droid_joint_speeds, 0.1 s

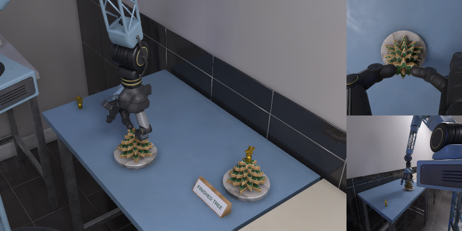R joints 59 38 18 137 -55 13 -66, 373 -290 96, -1 1 -100, 25 97 1, 28, tips 0 -29 158, 30 106 171, 0 23 160, -30 100 174. Torso joints 627. Camera -444 -1141 971, 63 53 -57, 64 -77 -1

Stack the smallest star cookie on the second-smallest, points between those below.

[0.00, 0.00, 0.00, 0.00, 0.00, 0.00, 0.00, 0.91, 0.000, 0.000, 0.000, 0.000, 0.000, 0.000, 0.000, 0.000, 0.000, 0.000, 0.000, 0.000, 0.000]
